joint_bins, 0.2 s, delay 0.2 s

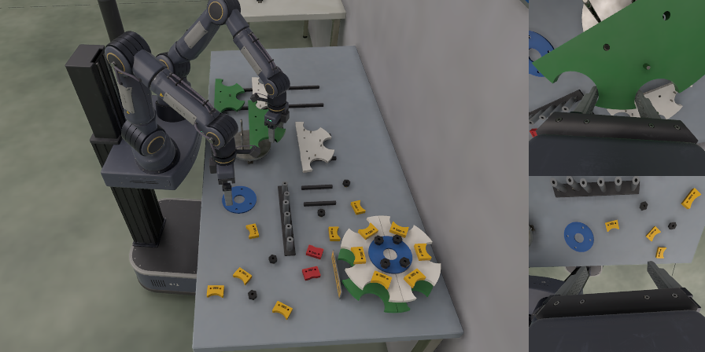R joints 128 -14 98 105 -4 64 -37, 363 -378 1094, 0 0 -100, 19 -98 0, 110. L joints -26 49 0 87 -22 55 18, 484 8 969, -1 0 -100, 38 92 0, 66. Torso joints 574. Base. Camera 550 -1182 2036, -6 67 -74, 100 8 -1

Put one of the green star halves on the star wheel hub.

128 128 128 128 128 128 128 255 129 130 128 127 128 127 128 127 128 128 128 128
